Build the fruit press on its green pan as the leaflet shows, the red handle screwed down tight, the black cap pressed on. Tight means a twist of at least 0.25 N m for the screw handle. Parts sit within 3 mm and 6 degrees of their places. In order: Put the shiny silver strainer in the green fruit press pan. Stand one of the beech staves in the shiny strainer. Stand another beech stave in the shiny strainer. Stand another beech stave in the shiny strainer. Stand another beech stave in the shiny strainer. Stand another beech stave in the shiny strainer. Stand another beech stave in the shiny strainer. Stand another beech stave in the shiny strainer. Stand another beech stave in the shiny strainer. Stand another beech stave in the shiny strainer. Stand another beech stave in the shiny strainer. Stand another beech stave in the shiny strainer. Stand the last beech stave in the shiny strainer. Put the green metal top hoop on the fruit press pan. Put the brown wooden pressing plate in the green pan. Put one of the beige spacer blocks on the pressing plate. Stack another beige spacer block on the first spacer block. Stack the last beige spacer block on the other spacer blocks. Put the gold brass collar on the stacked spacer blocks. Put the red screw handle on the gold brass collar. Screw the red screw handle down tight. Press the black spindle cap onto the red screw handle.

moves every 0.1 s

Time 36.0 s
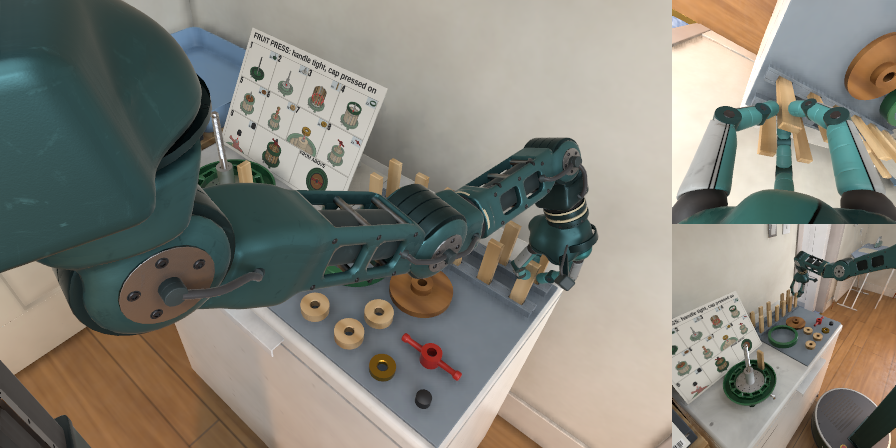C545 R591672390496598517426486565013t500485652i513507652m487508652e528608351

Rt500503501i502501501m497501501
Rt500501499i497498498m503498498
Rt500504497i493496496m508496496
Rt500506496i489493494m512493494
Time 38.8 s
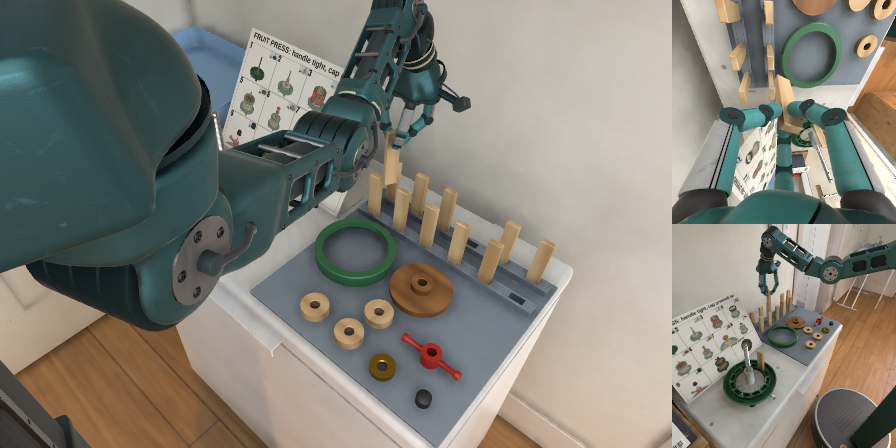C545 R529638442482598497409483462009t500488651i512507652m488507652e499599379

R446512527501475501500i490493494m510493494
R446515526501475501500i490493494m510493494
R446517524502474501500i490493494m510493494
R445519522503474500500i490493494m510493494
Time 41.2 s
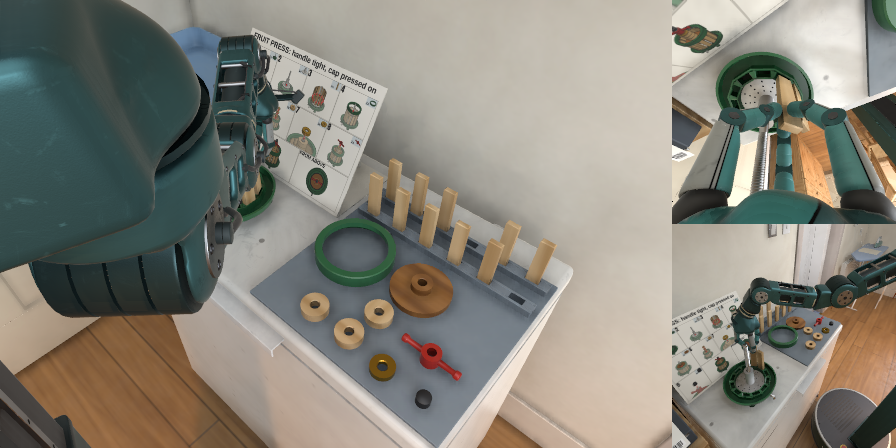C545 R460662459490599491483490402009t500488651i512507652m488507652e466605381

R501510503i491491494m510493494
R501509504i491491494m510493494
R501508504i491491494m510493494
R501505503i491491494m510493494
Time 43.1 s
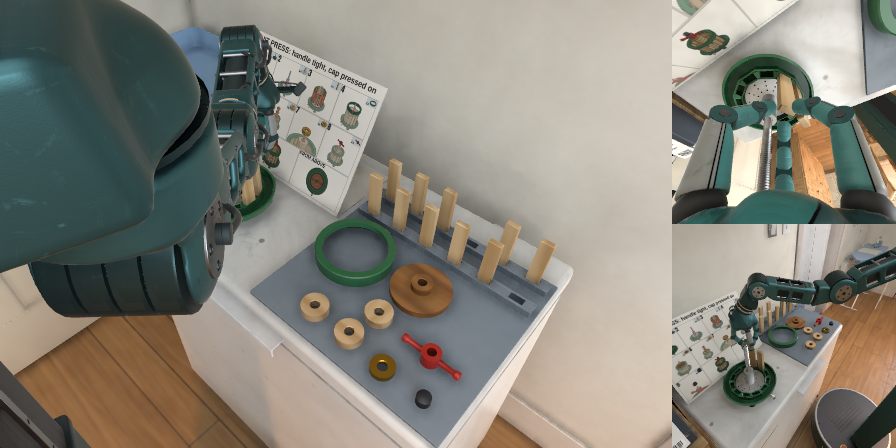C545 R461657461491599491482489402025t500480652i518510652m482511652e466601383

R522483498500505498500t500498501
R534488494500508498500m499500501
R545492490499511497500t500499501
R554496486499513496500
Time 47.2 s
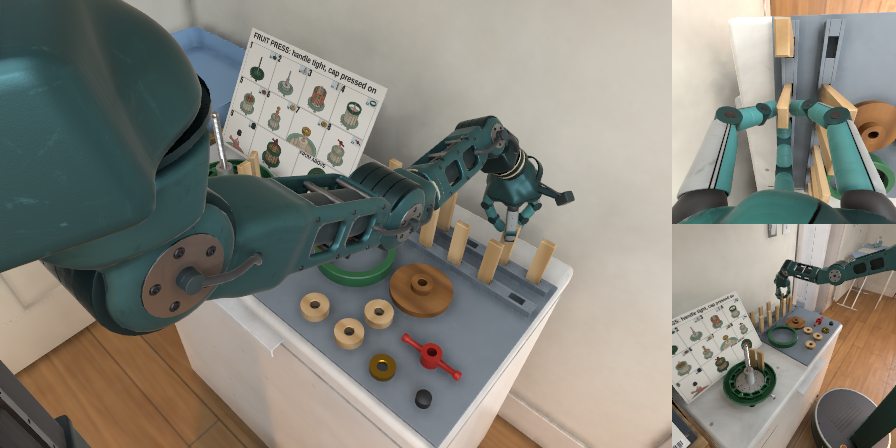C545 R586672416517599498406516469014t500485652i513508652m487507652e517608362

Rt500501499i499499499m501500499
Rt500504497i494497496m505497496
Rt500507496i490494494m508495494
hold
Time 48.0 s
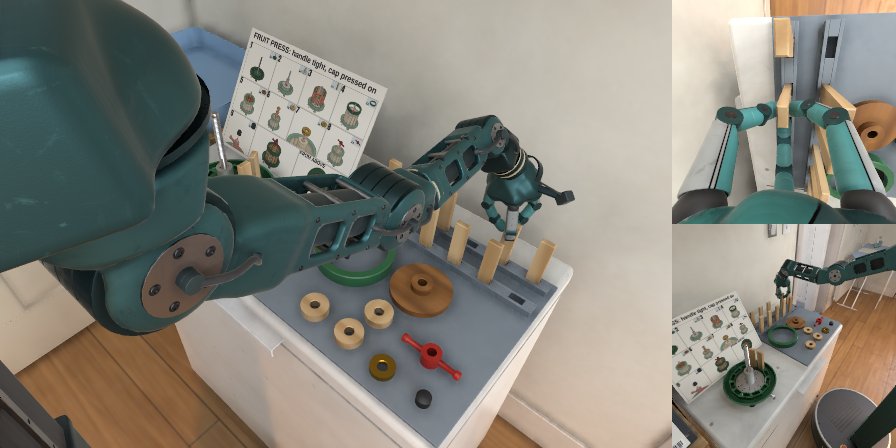C545 R586670416517599498406516470010t500486651i512507651m489506651e517609362

R498476501m506496497
R496478503500499500500
R489474508500497500500
R480470512499496500500
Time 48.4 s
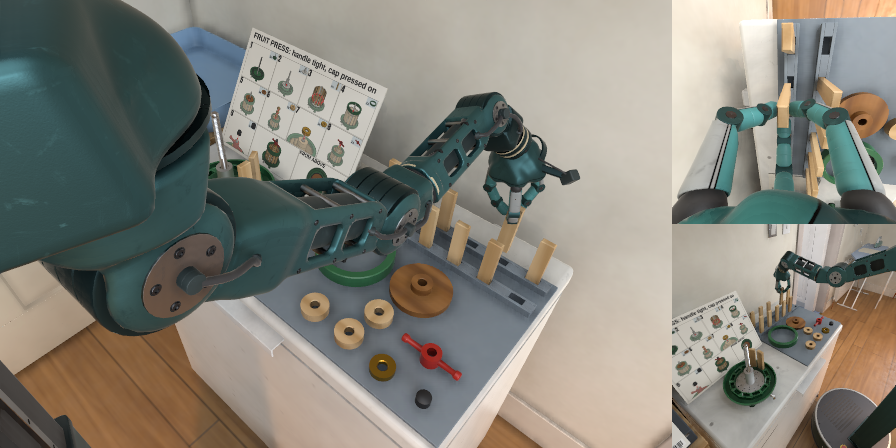C545 R584660418517598499407516468010t500486651i512507651m489506651e516610362

R469467516499494500500
R460465518500492500500
R453467519500491501500
R450469519499490501500
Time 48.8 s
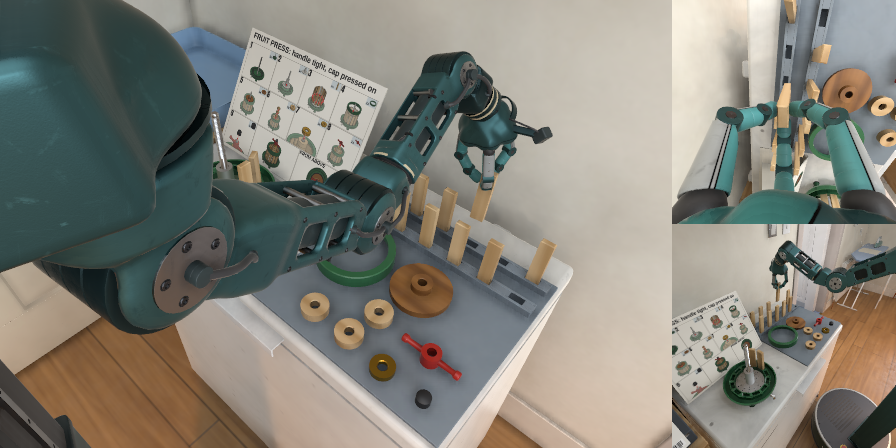C545 R568645425518598501411516458010t500486651i512507651m489506651e508613365

R448474519499489501500
R446481517500488501500i492494495
R442489514500488501500
R440495511499488501500i492494495
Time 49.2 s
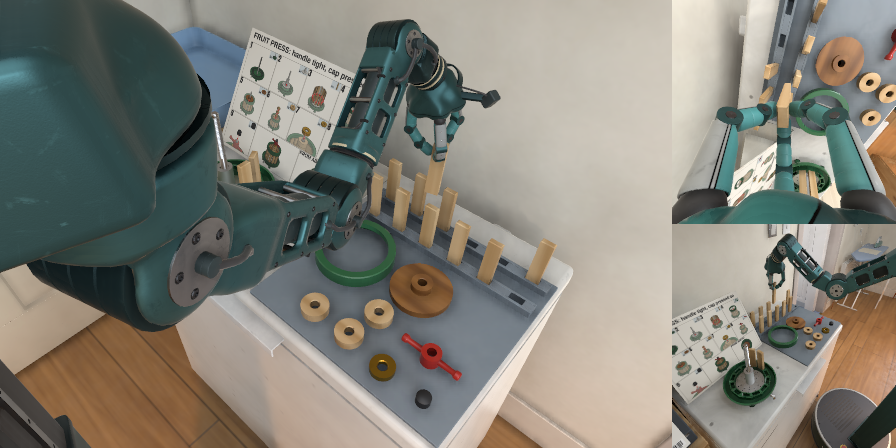C545 R545637432517598504419516443010t500486651i512507651m489506651e498616368

R438502508499487501500i492494495
R438506507499487501500i492494495
R438509505499487502500i492494495
R439510503499487502500i492494495
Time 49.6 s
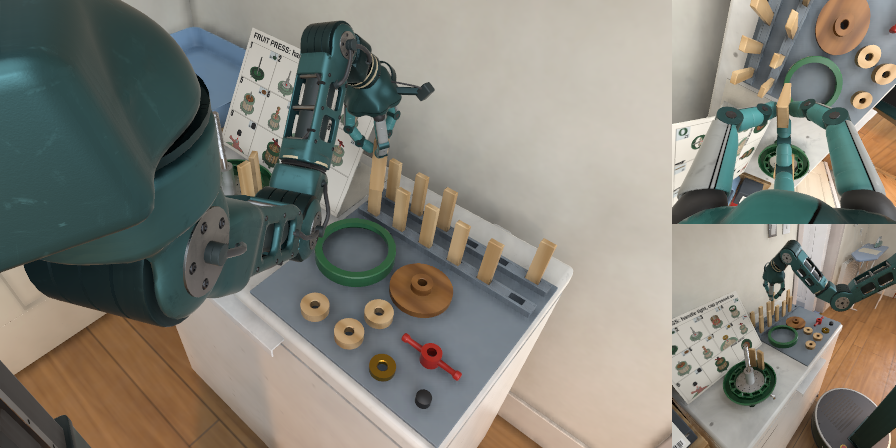C545 R518639435515599505431515429010t500486651i512507651m489506651e485623367

R439512501499487501500i492494495
R439512500499486501500i492493495
R439513500499486501500i492493495
R439514500499486501500i492493495
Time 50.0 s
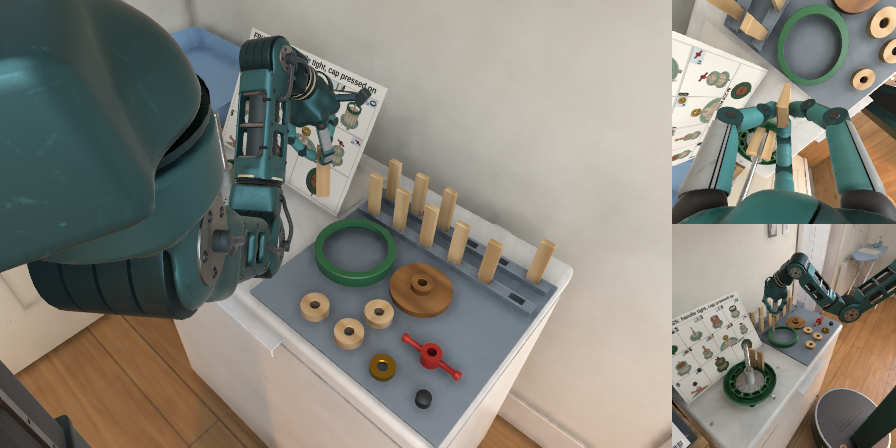C545 R492644435513599507447513416010t500486651i512507651m489506651e473628363

R440515501500485501500i492493495m505496497
R440516502500485502500i492493495m505496497
R441517504500485502500i493493495m505496497
R444518507500486501500i493493495m505496497
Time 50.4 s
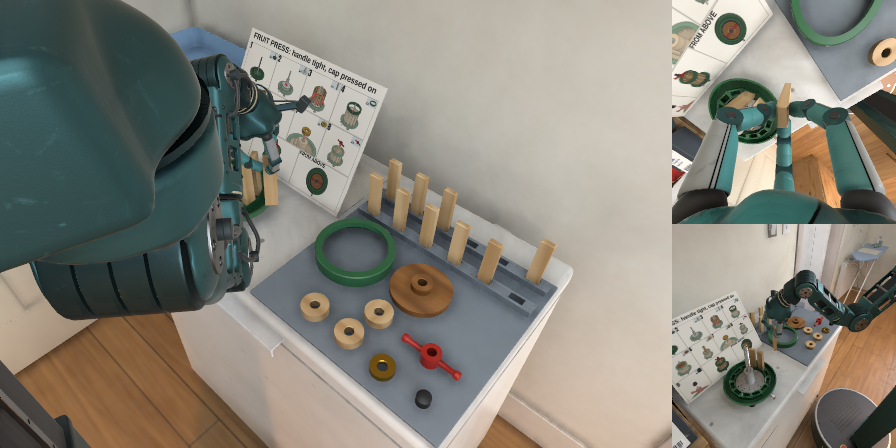C545 R467651436510599509466512407010t500486651i512507651m489506651e463631359

R451518510500488501500i493493495m505496497
R460516512500490501500i493493495m505496497
R473511513500493501500i493493495m505496497
R484507512501496501500i493493495m505496497
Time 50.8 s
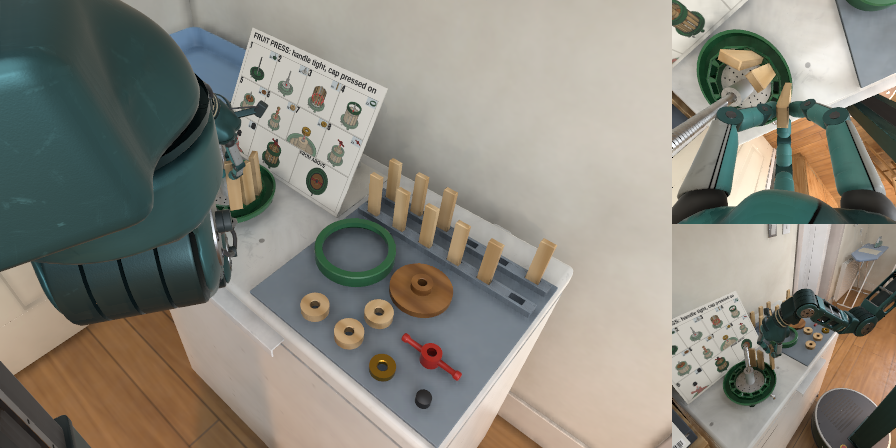C545 R449657440508599510480511403010t500486651i512507651m489506651e456630359

R492504508i493493495m505496497
R496502504i493493495m505496497
Rt500507497i493493496
Ri493493496
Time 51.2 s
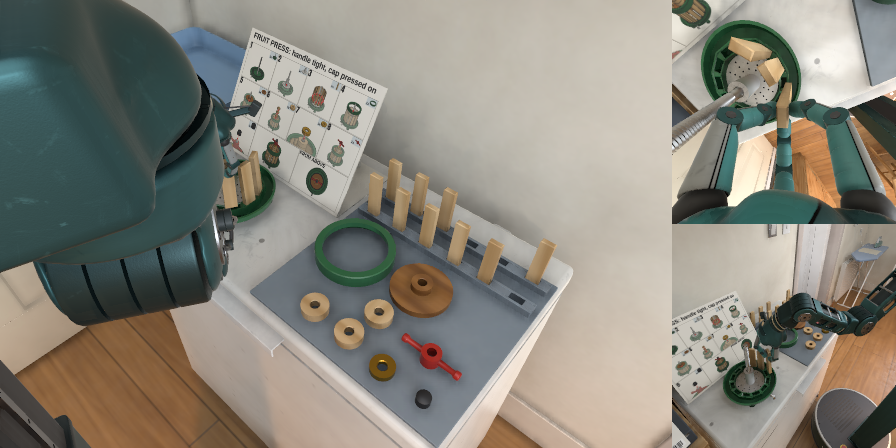C545 R447659443507599511481512402010t500486651i512507651m489506651e455629360

Ri493492496
Ri492492495m505496497
R501501501500499500500i492492495
R501502505500498500500i492492495
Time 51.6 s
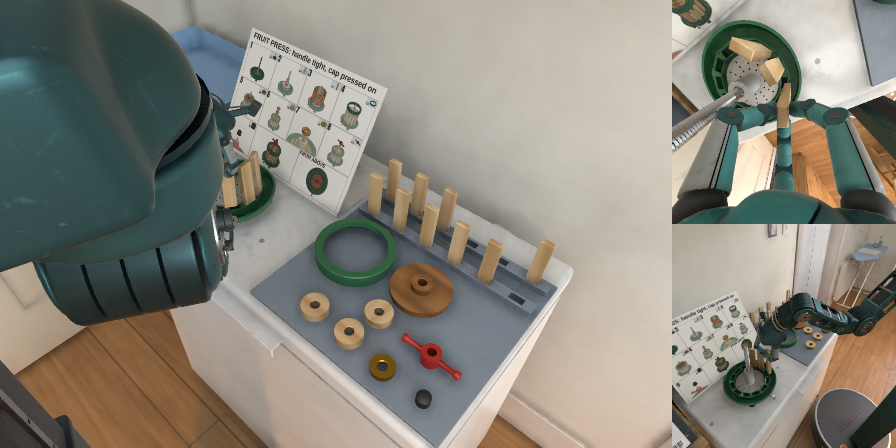C545 R447659443507599511482512402010t500486651i512507651m489506651e455629360

R502504509500497500500i492492495m505496498
R502507508i493492495m505496498
R501510504500499500500i493492495
R499511500500499500500i493492495m505496497
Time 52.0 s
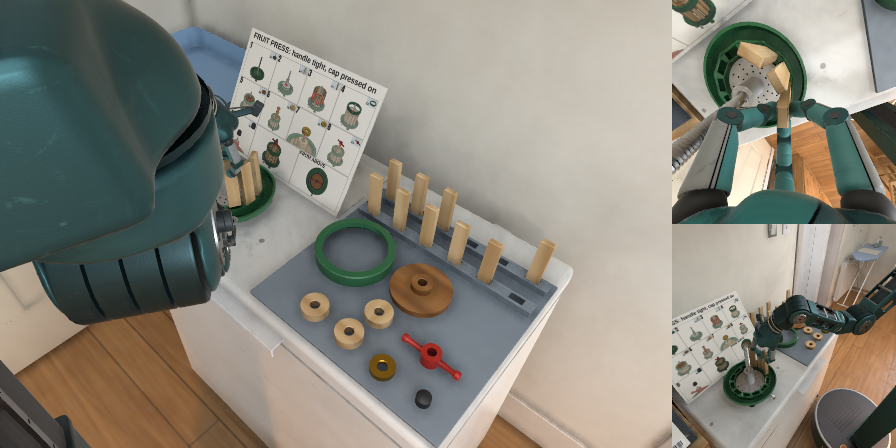C545 R447662446507599511485512402010t500486651i512507651m489506651e456628362

R498511499i493492495m505496497
R498511498i493492495m505496497
R497510498i493492495m505496497
R498507498i493492495m505496497
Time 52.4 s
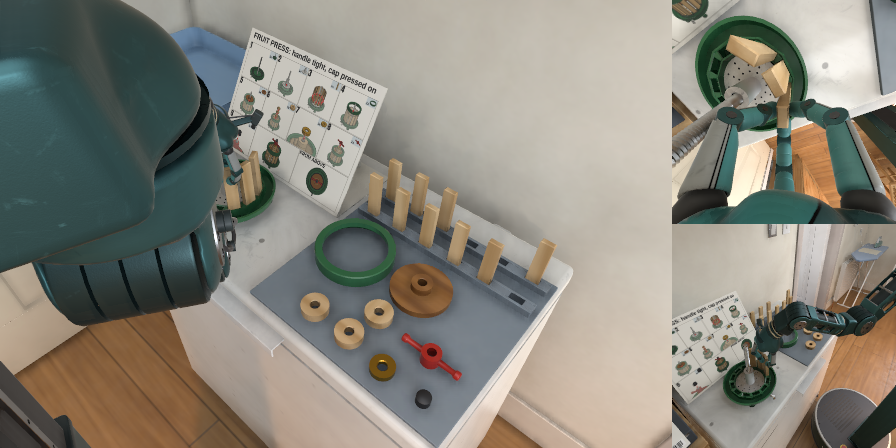C545 R446666445507599511485512402010t500486651i512507651m489506651e456629360

R499504499i493492495m504496497
Ri493492495m504497497
Ri493492495m504497497
Ri493492495
Ri493492495m504497498
Rt500505498i495494497m503498499
R500501499t500502499i498498499m501499499
Rt500499500i501500500m499500500
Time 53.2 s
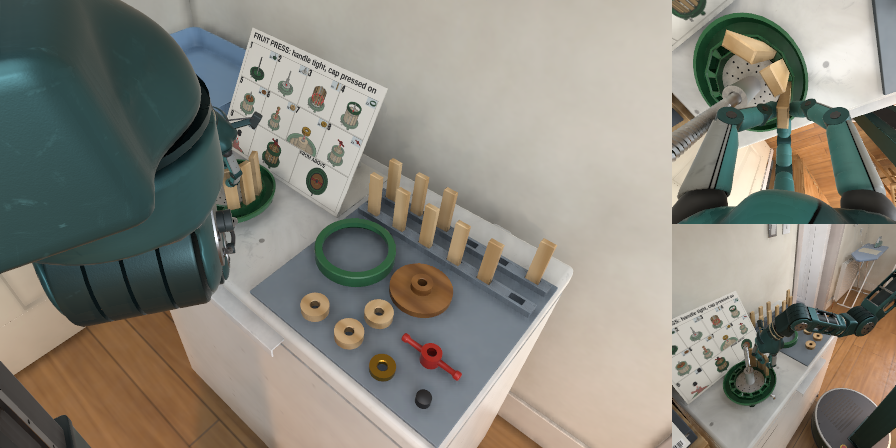C545 R446667445507599511485512402011t500486651i513507651m489506651e456629360

R500500500t500499500m499501500
R500498500t500498500i501501500m498501500
R500489500t500498500i502501500m497502500
R500479500m498501500
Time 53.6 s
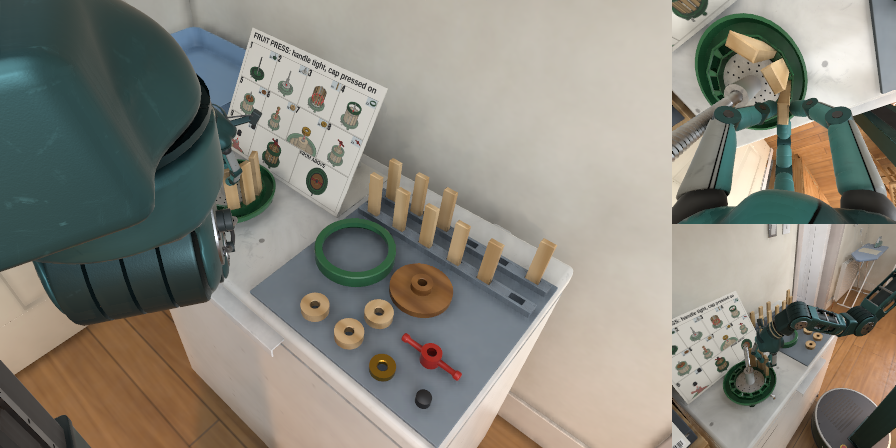C545 R446664445507599511485512402016t500483652i515508651m487507651e456629360

R501477500t500497500i503502500m496502500
R503480500500501500500t500496500m496502501
R509483499500502500500i503502501m496503501
R516485498500503500500t500497500m497502501
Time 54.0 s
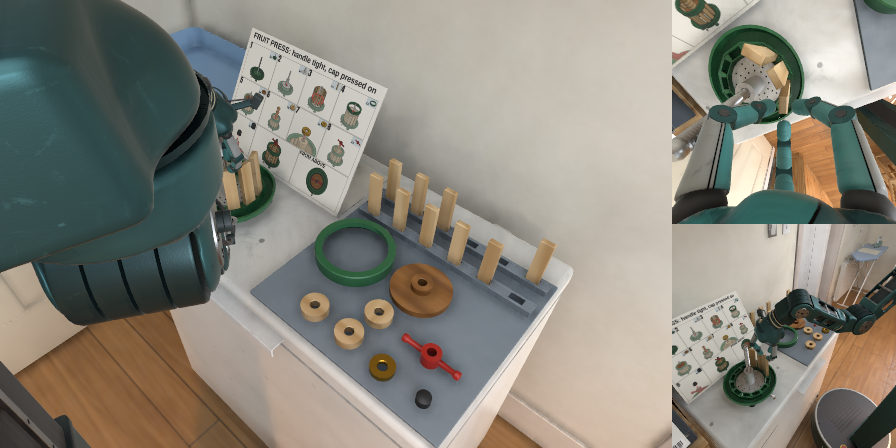C545 R449656445507599511484512402024t500479652i518510652m483510651e456627362

R528488496499506500500t500498501i502501501
R539490494499508499500m498501501
R550493491499510499500
R557496489500512499500
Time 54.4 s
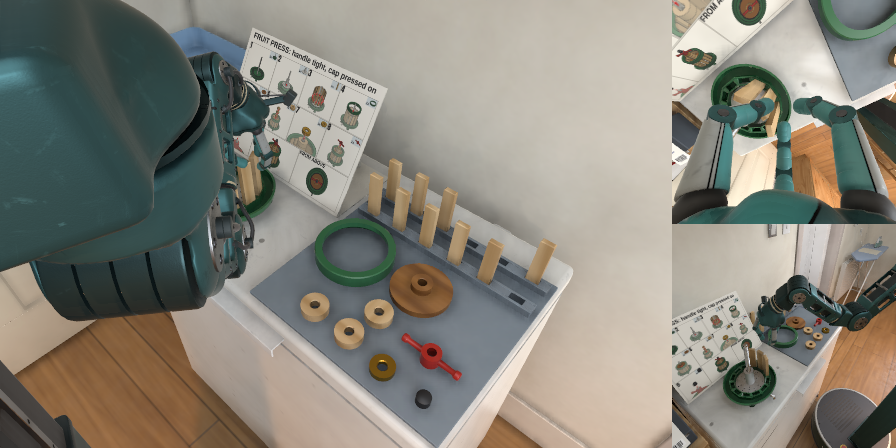C545 R466652442509599509471512405027t500478653i519511652m481511652e462628362

R561499488500513500500
R562500488499513499500
R562502487499513499500
R562502487500513499500
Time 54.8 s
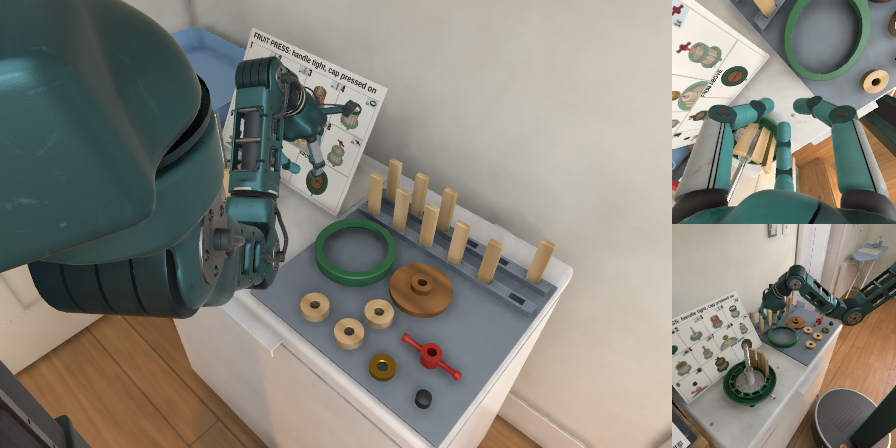C545 R493652437511599507454511412027t500478653i519511652m481511652e473630361

R562502486500513499500
R562501486499513499500
R561501485499512499500
R561501485500512499500
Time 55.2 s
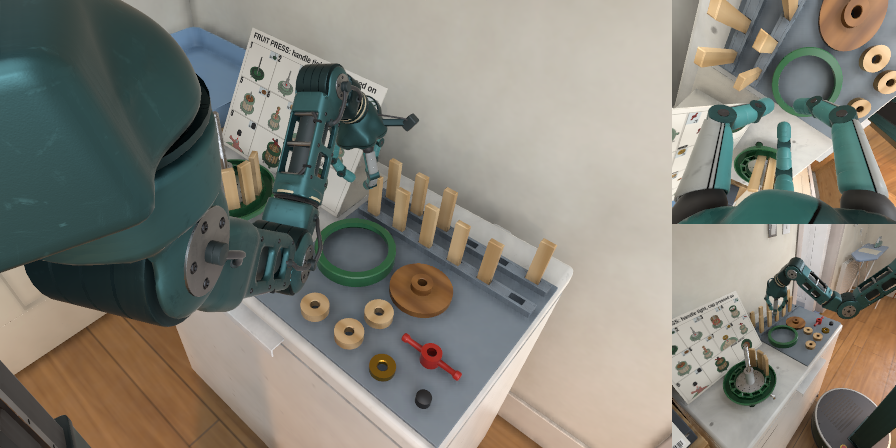C545 R519653431513599504439511422027t500478653i519511652m481511652e484630359

R561502484500513499500
R561502484500513499500
R561501483500513498500
R561501482501512498500
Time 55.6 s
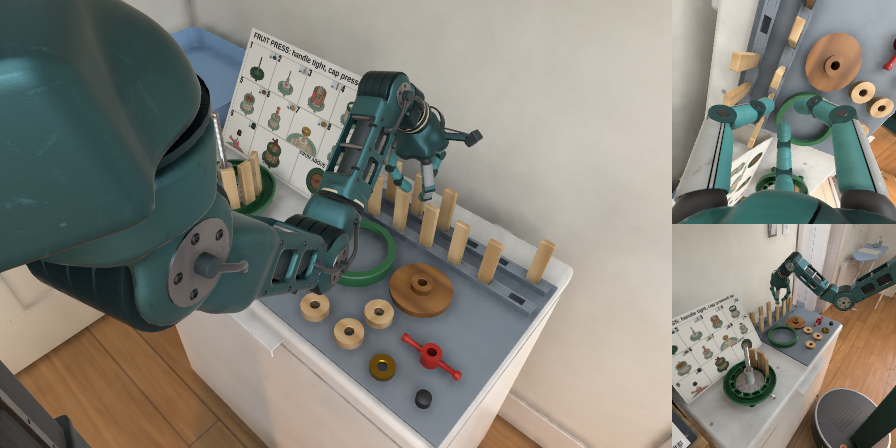C545 R545654424515599502425512435027t500478653i519511652m481511652e495627359

R561501482501512499500
R561501481501512499500
R560501481500513499500
R560502480500513498500
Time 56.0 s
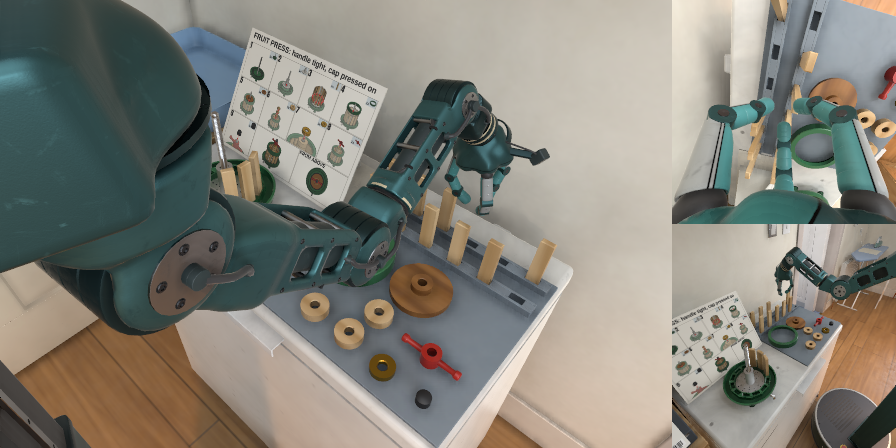C545 R571654416515599499414513450027t500478653i519511652m481511652e508621358

R559503479501512498500
R556506478502511498500
R548509480502510499500
R538512482501508499500
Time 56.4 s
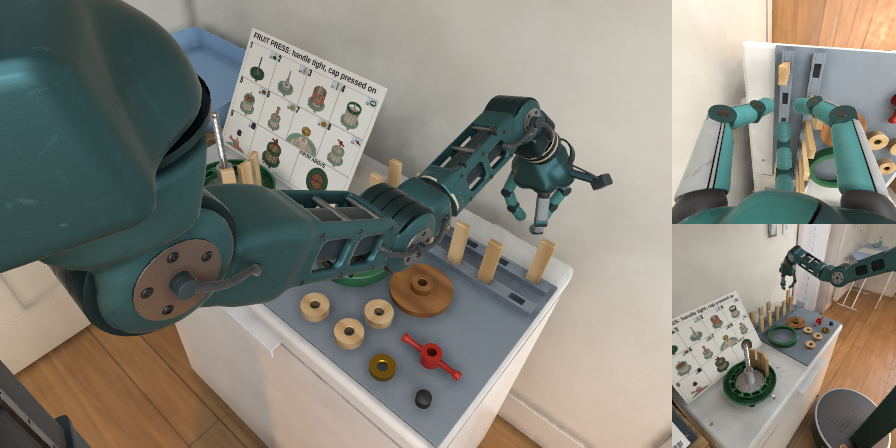C545 R594657408516599499408514464027t500478653i519511652m481511652e520612357

R524514488501505498500
R512514493501503498500
R504510497
R501506499
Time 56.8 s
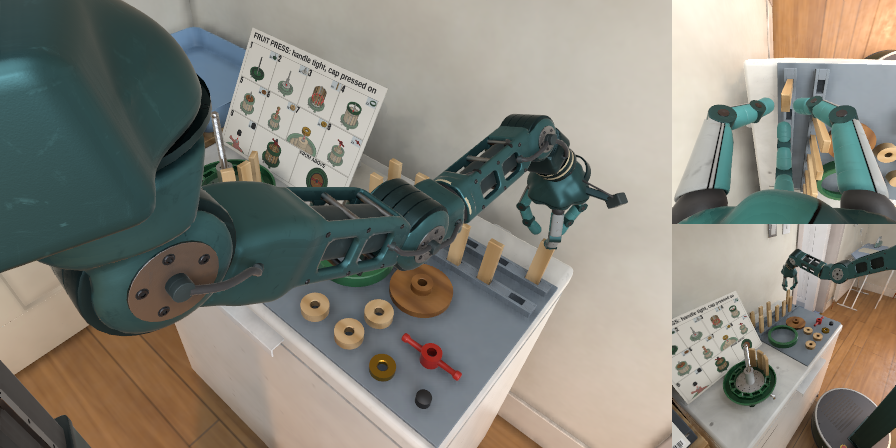C545 R599662405517598499407516468027t500478653i519511652m481511652e524609355

R500503500500500500500
hold
hold
R500509500
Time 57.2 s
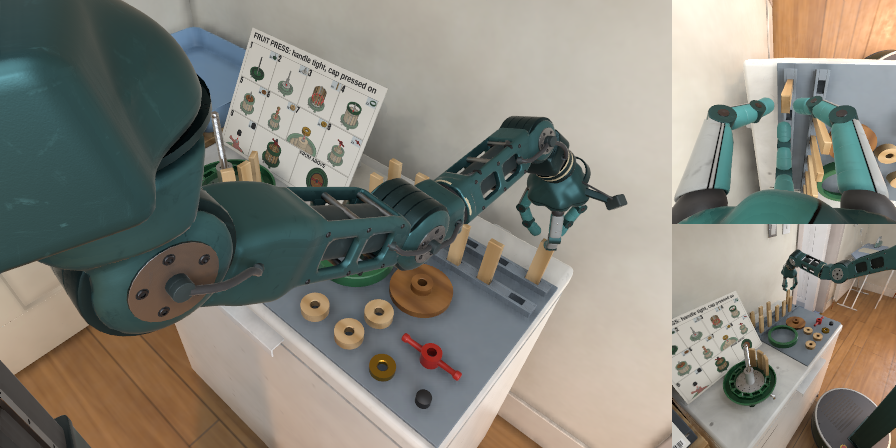C545 R599663405517598499407516468027t500478653i519511652m481511652e524609355

R500518500500501500500
R501521500
R501518500500501500500
R501511500
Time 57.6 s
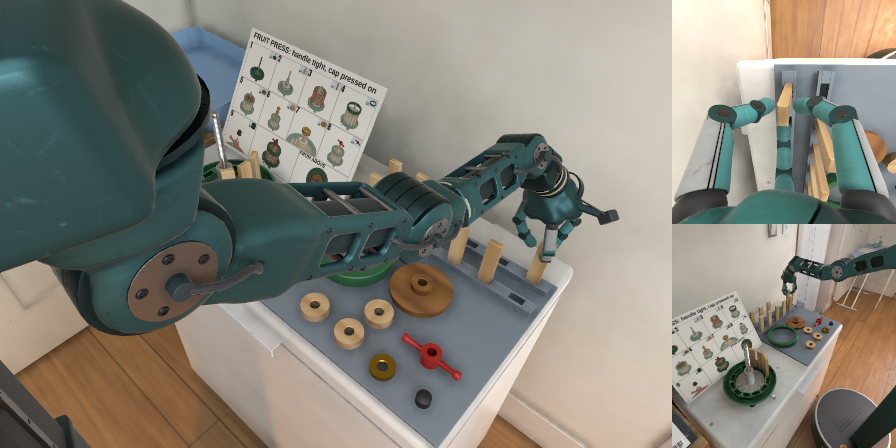C545 R599671405517599498406515470027t500478653i519511652m481511652e525607356

hold
hold
Rt500503500i498499500m502499500
Rt500509500i493496500m507496500
Rt500505500i497498500m503498500
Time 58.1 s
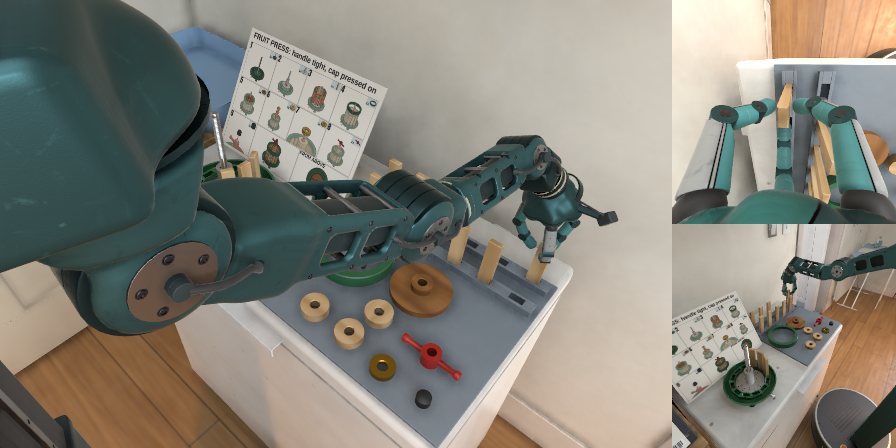C545 R599672405517599498406516470022t500481653i517510652m483510653e525607356

Rt500505498i494497498m506497498
Rt500503500i498499500m502499500
Rt500505500i497498500m504498500
Rt500499501i501501501
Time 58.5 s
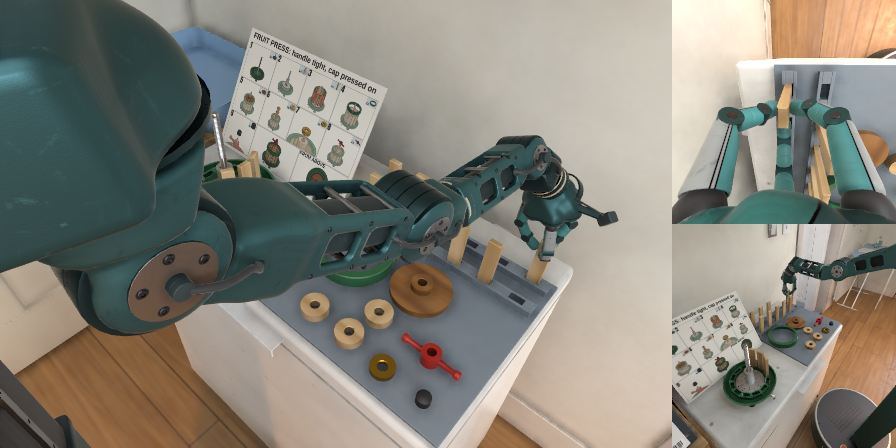C545 R599672405517599498406516470014t500486653i514508653m487508652e525607356

Rt500501500i499499500m501500500
Rt500505498i494497497m504498498
Rt500509496i490494495m508496495
Rt500510495i488493494m510494494
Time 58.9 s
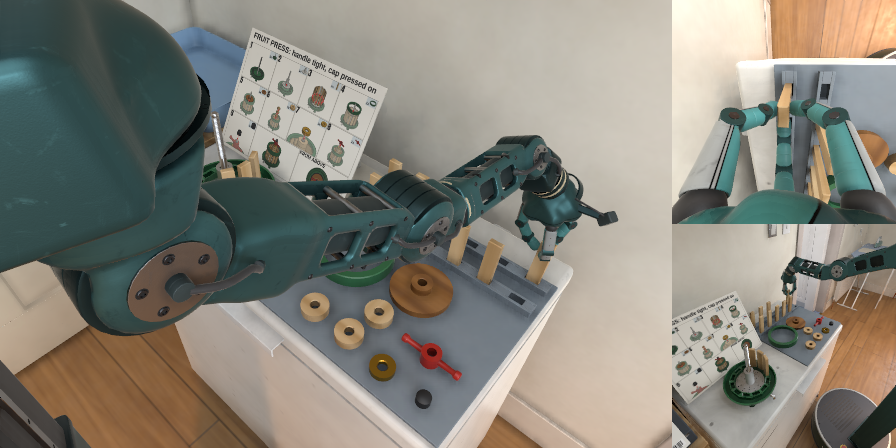C545 R599672405517599498406516470011t500487653i513508652m489507652e525607356

R500498499i489494494
R500489500t500508496
R500480500
R498477502
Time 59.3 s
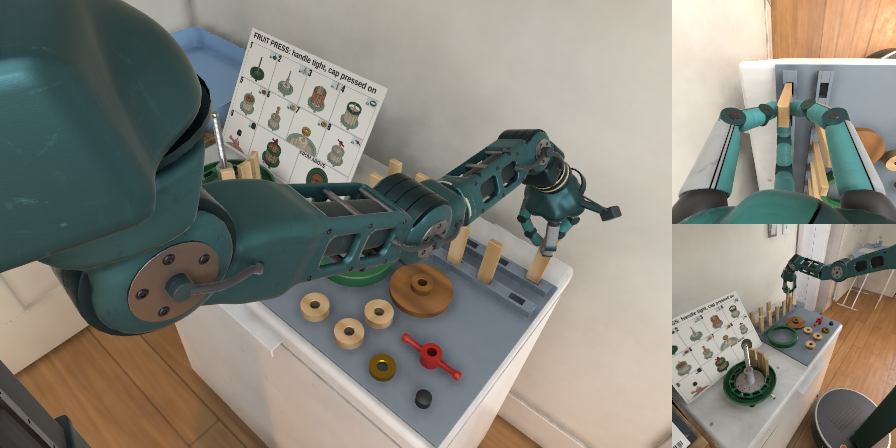C545 R599667405517599498406516470010t500487652i513507652m489506651e524608356

R495478504
R488475511
R479471516499499500500
R467468521499497500500
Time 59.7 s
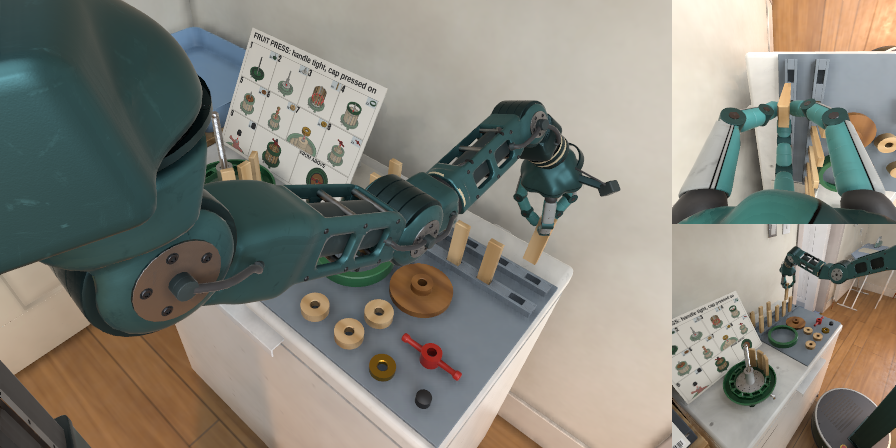C545 R595657409517598498406516469010t500487652i513507652m489506651e521609358

R457468524499496500500
R451470526500496501500
R448472526500497501500
R446475525499496501500
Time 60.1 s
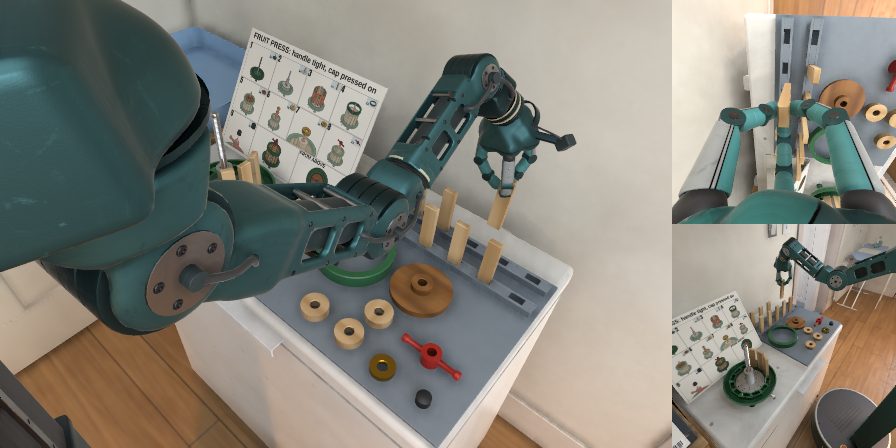C545 R575644419517598499408516464010t500487652i513507652m489506651e512613363

R445478524499495501500
R442484522499495501500
R440490520499495501500
R438497517499495501500
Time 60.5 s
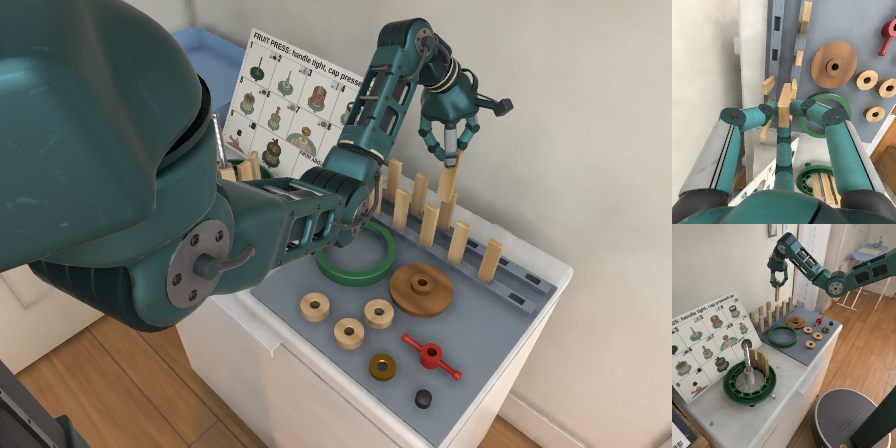C545 R550637428517599500411515457010t500487652i513507652m489506651e500615369

R437502514500495501500m508496496
R437507511500495501500
R438510509499494501500
R437511508499494502500
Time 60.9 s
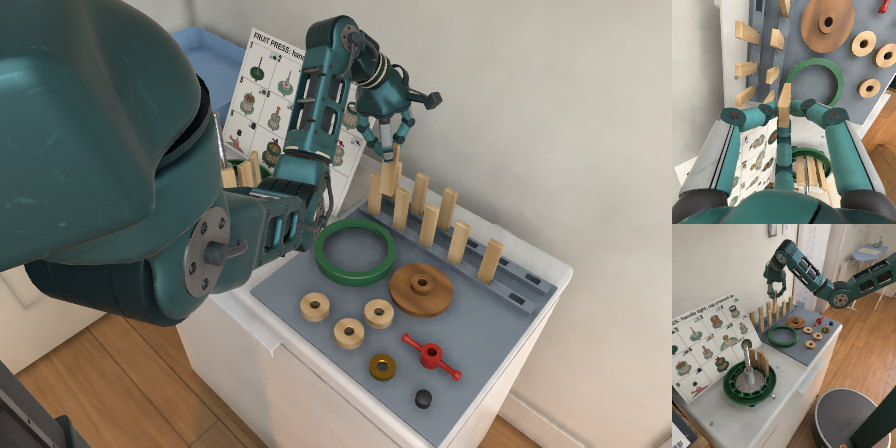C545 R523639433516599501414514450010t500487652i513507652m489506651e486620369

R437511506499494502500
R437512504499494501500
R437512503500494501500
R437512502500494501500
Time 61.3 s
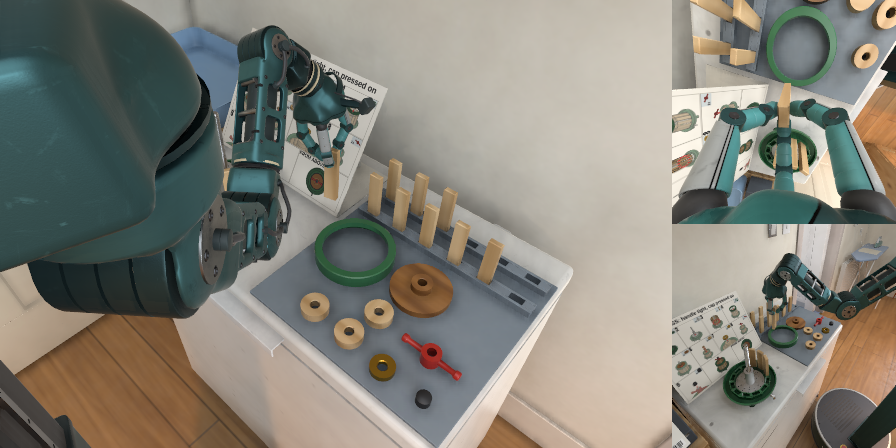C545 R496644435515599502419513443010t500487652i513507652m489506651e472624367

R438512501499493501500
R437513501499493501500
R437512501500493501500
R437512500500493501500
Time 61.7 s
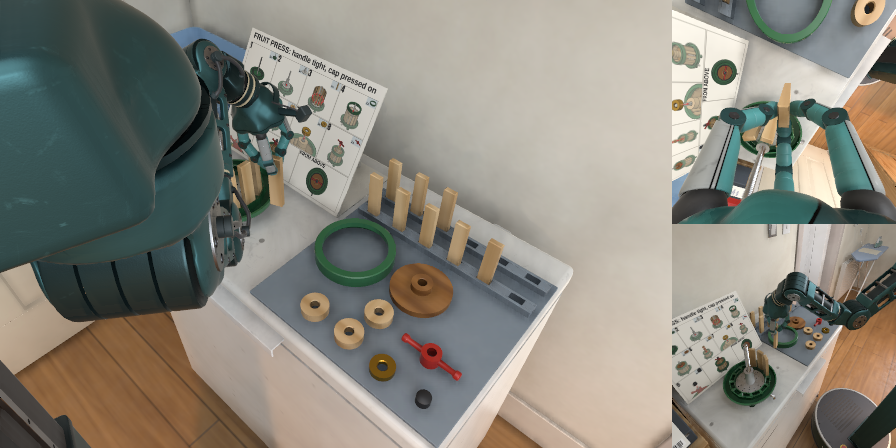C545 R469649435514599502425512435010t500487652i513507652m489506651e459626365

R438512501500493501500
R443512503500493501500i489495494m508496496
R449511505500494501500i489495494m508496496
R461510509501495501500i489495494m508496496
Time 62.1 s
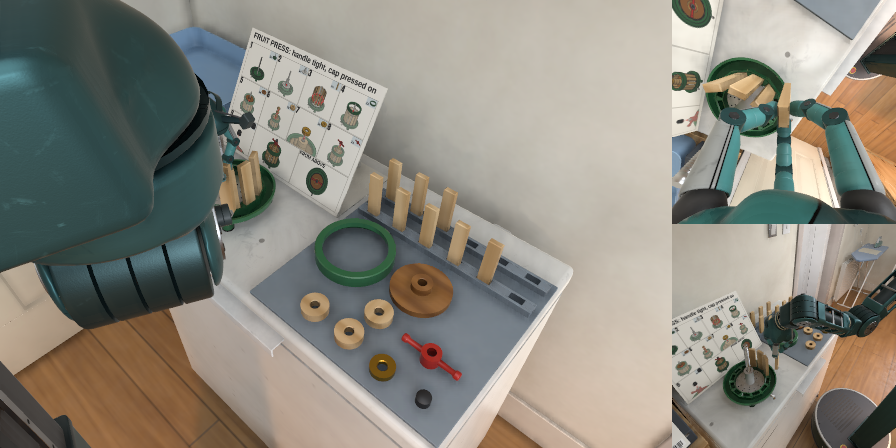C545 R445655436513599503432511428010t500487652i513507652m489506651e448623364

R472509513501496501500i489495494m508496496
R484508515501497501500i489495494m508496496
R493506514501498501500i488495494m508496496
R499503510i488495494m508496496
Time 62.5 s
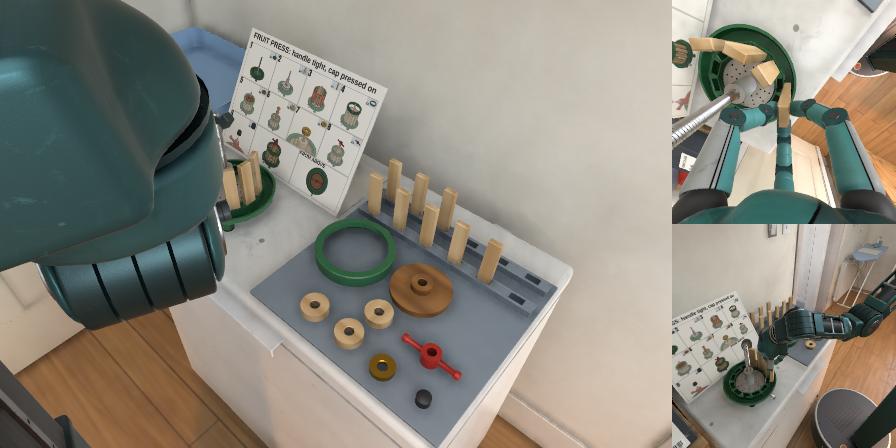C545 R436658441512599505435512425010t500487652i513507652m489506651e444619366

R500501505i488495494m508496496
Ri488495494m508496496
R500500500i488495494m508496496
Ri488495494m508496496
Ri488495494m508497496
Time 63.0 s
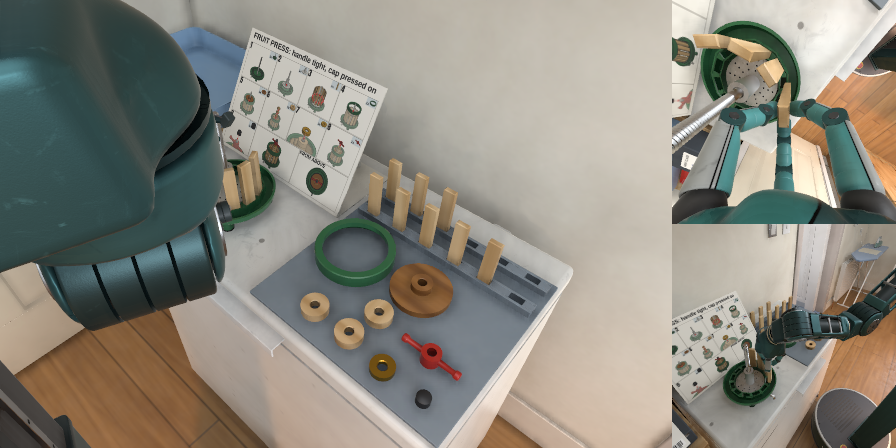C545 R436658443512599505435512425010t500487652i513507652m489506651e444618367

R501500501i488495494m508497496
R504500504i488495494m508497496
R507501507i488495494m508497496
R506504506i488495494m508497496
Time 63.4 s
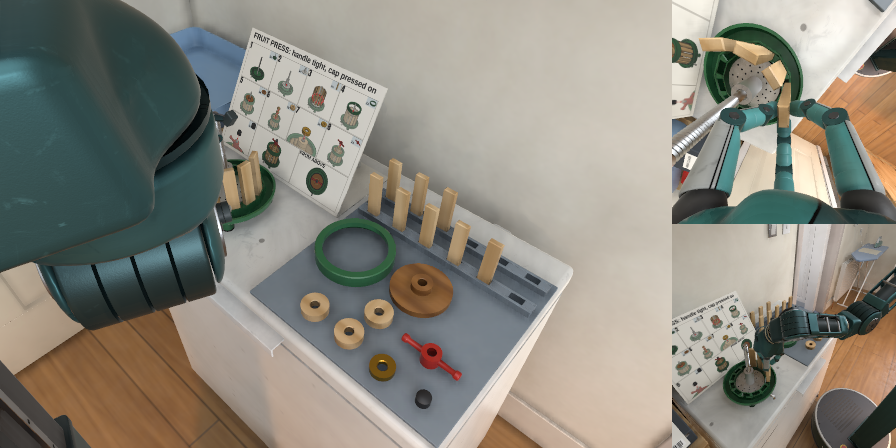C545 R438659444512599505435512425010t500487652i513507652m489506651e444617368

R503508503i488495494m508497496
R500510501i488495494m508497496
R498512500i488495494m508497496
R497511500i488495494m508497496
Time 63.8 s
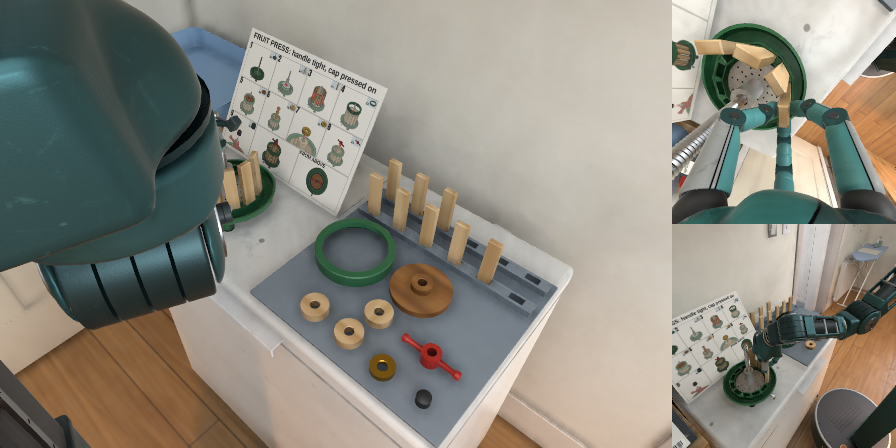C545 R438663445512599505435512425010t500487652i513507652m489506651e445617368

R497510500i488495494m508497496
R498506500i488495494m508497496
R499503501i488495494m508497496
Ri488496494m508497497
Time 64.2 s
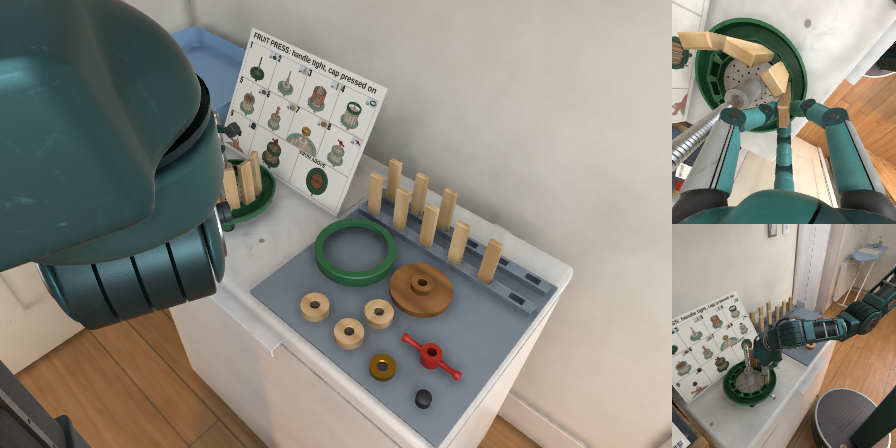C545 R437666445512599505435512425010t500487652i513507652m489506651e444617368

R500500500i488496494m508497497
Ri488496494m508497496
Ri488496494m508497496
Rt500506497i491497496m506498497
Rt500502499i497499499m502499499
R500499500t500499500i501500500m499500500
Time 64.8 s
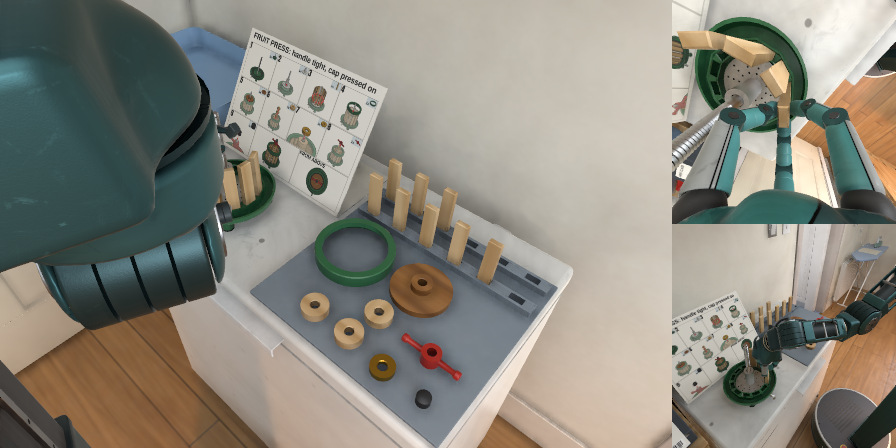C545 R437666445512599505435512425011t500486653i513508652m489506652e444617368

R500498500t500499500i501501500m499501500
R500496500t500498500i501501500m498501500
R500488500t500498500i502501500m498501500
R500480500m498501500
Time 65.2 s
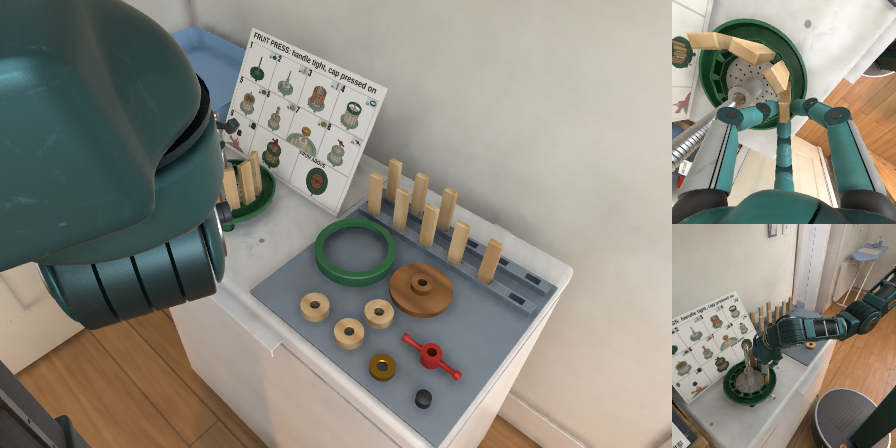C545 R437662446512599506435512425016t500484653i515509653m487508652e444617369

R502479500t500494499i505503499m494503500
R505482499500501500500t500494500i504502500
R512484499500502500500
R521485500500503500500
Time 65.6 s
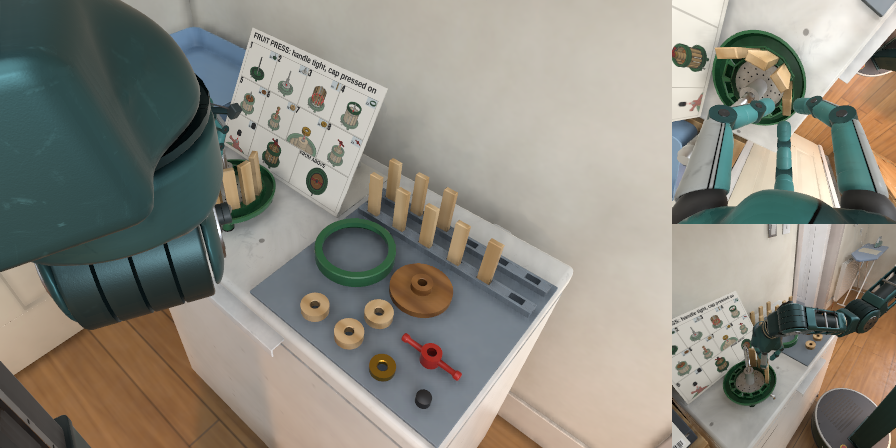C545 R441655445512599506434512426027t500478653i519511652m482510652e445616369

R534488501501505500500m499501501
R546491501501506500500
R556495501501507500500
R562498500502508500500
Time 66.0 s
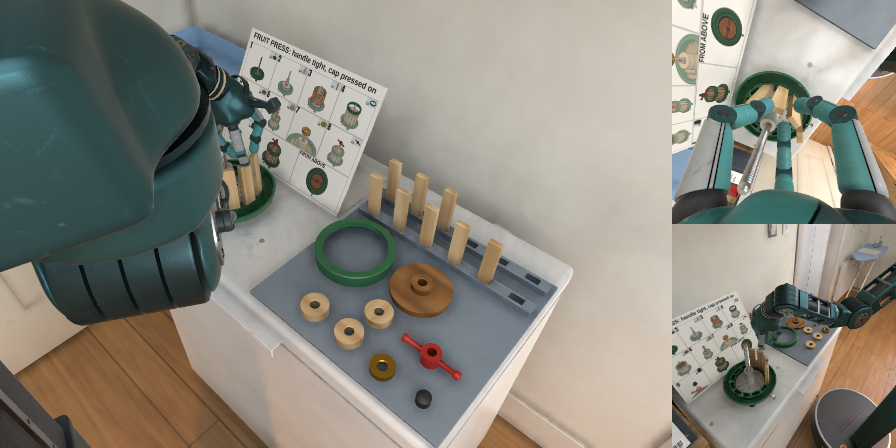C545 R461651446512599506427513433028t500478653i519511652m481511653e454619370

R565500499502508500500
R565500499502508500500
R564501499502508500500
R565502498502508500500
